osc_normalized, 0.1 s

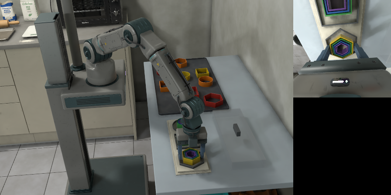R 427 -495 34, -1 0 -100, 100 0 -1, 74. Base. Camera 255 -1524 949, 1 85 -52, 100 -5 -6

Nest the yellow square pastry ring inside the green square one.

[0.000, 0.000, 0.031, 0.000, 0.000, 0.000, -0.46, 0.000, 0.000, 0.000]
